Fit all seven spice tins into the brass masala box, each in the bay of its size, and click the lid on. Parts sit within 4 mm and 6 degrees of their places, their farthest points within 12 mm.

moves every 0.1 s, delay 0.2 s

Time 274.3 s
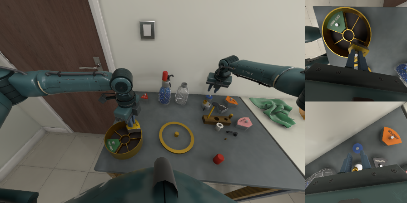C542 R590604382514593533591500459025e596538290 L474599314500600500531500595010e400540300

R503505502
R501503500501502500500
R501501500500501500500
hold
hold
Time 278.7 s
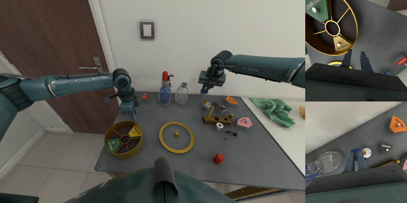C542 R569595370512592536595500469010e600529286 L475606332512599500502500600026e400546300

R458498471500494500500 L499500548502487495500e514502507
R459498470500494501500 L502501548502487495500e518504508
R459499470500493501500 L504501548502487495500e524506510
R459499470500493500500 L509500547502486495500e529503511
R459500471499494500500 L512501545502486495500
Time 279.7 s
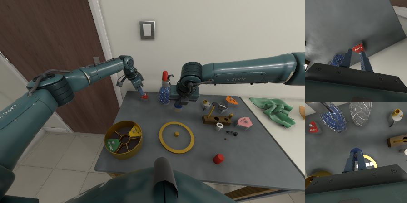C542 R525593338503593537600500492010e592523290 L481605380528595513455501589026e425549309

R457500474500493500500 L504503507503493498500
R456501475500494500500 L502502503
R455501476500494500500
R455501478500493500500 L500501500500499500500
R454501479500493500500
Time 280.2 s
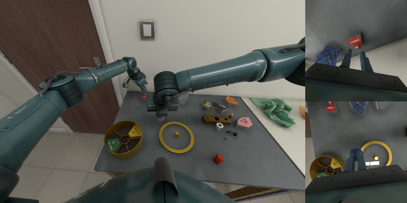C542 R502593323499593538600500504010e575520296 L484607386530593522441500581026e429550310

R454502480500494500500 L500500500500500500500
R454503481500494500500
R458504484500494501500
R463506486500493501500
R471508490500493501500
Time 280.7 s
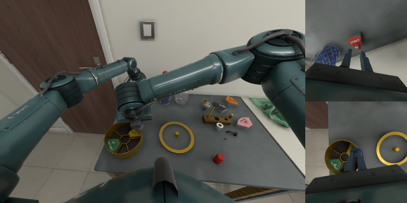C542 R477594312495593537599499516010e553522300 L484607386530593522441500580026e429550310

R479509493500494500500
R488508496500495500500
R495506498500497500500
R498504500500498500500
hold
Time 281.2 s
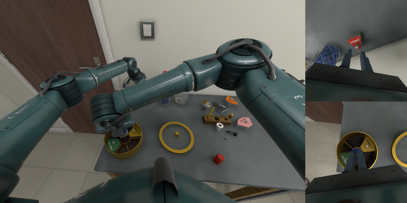C542 R463598307490593536596500527010e540525299 L485607386530593522441500580026e429550310

hold
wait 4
R501501500 L500505501
R501504500 L501510501
R501510500 L502515501
R500515500 L501517501
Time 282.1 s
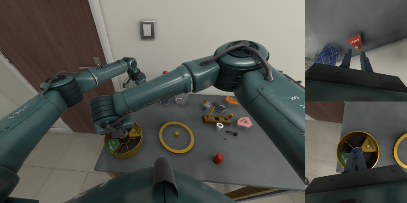C542 R463599307490593536596500528010e540526299 L484607386530593522441500580026e429551310

R500519500 L500516501
R500520500 L500510500500500500474
R500517500 L500505500
R500513500
R500511500
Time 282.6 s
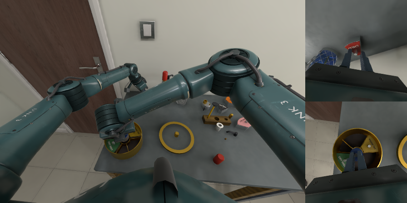C542 R463607307490593536596500528010e539530300 L485615387530593522441500580022e432554310

R500511500
R500510500
R500508500
hold
R500501500
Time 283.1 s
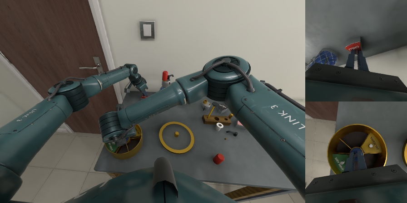C542 R463614307489593536596500529010e538534300 L485615387530593522441500580010e432555310

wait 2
R500501500500500500513 L500497500500501500500
R500500500 L500493499500504500500
R500496500 L498487495500510500500
R501490500500501500500 L496485489500516500500
R503481501500503500500 L492484481500519500500e476491497
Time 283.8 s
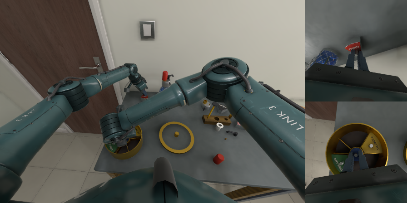C542 R463615307489593536596500528021e538534300 L485614387531593521443500582010e432554310

R508474504500504500500 L488486472500519499500
R519471508500505500500 L485488465500519500500
R530473513500505500503 L485490462500519500500
R539479518500505500500 L485491461499520500500
R543486520500505500500 L484491460499520500500
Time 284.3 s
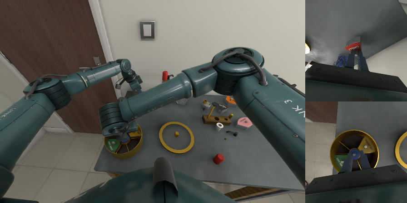C542 R467605309491593537597500523023e543528300 L480607375536593511472499596010e418551307

R545491521500505500500 L483491460499519500500
R546494521500505500500 L483491460499519500500e471496484
R546496522500505500500 L484491460499519500500e473493484
R546498522500505499500 L484491460500519500500
R546499522500505499500 L483491460500519500500
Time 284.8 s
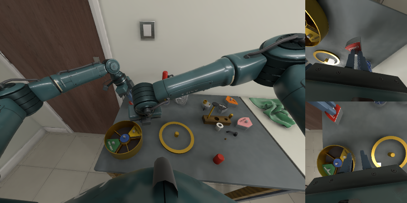C542 R490597319494593537599501514026e565523299 L471602354537593498507500600010e400551299

R546498523500506500500 L483491460499520500500
R546498523500506500500 L484491460499520500500
R545499523500505500500e531499485 L484491461499519500500
R545499523500505500500 L484493462499519500500
R545499523500505500500 L485494464499519500500
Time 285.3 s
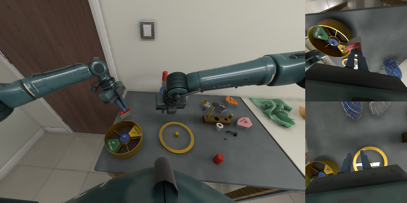C542 R514596332498593538600500504026e586523293 L462597332534593485542499591010e387548290

R545500523500505500500 L487497468500519500500
R546500523500505500500 L489501473500519500500
R546500523500505499500 L491506480499519501500
R546500522500505499500 L494508487499519501500e500498501
R546500522500505500500 L497508493500515500500e502498503
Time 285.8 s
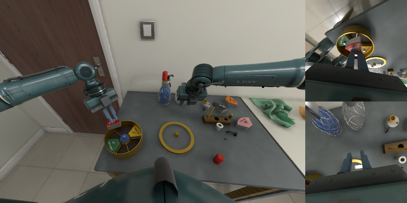C542 R539596344501593538600501495026e600524285 L455595314527593474571499571010e380548283

R547500521500505500500e513503489 L499505498500510500500e503501503
R546500520500505500500e510501491 L500503500500505500500
R546500520500505500500 L500501500500502500500
R547501519500505500500
R548500518500505500500 L500500500
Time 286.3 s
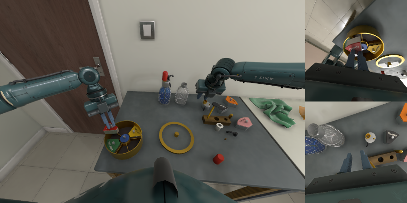C542 R564596356505593537599500486026e608527278 L453598311520593468585500552010e381548284

R548501517500505500500
R548502516500505500500
R549502515501505500500
R549503514501506500500
R548504514500506500500
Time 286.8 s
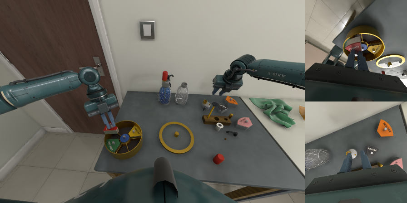C542 R590597366508593536597500477026e611530276 L453599311519593468586500552010e381548284

R547507513500505500500
R542509511500505500500
R537512508500505499500
R527514507500505499500
R518515504501505500500
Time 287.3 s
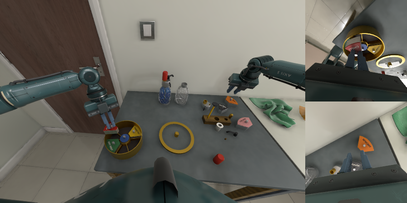C542 R615600373512593535595500467026e609536279 L453599311519593468585500552010e381548284

R509513502501504500500
R504509501
R501504501
R500501501500501500500
R500500500
